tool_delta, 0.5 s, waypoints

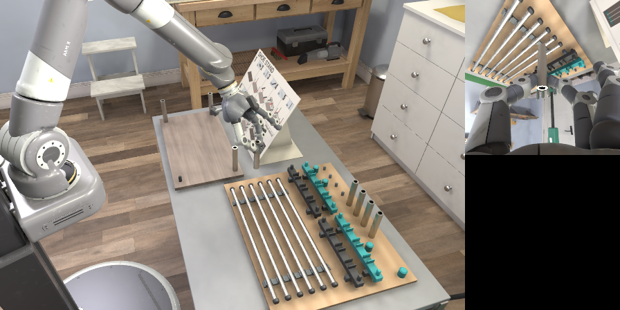R 65 694 879, 44 87 -24, 50 -1 87, 13, tips 0 -20 175, 30 94 176, 0 16 178, -30 98 175. Base. Camera 900, -1 64 76, 100 1 0

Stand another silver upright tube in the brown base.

R673425434505500506487t500510496i500500500m500482492r500500500 B500500500
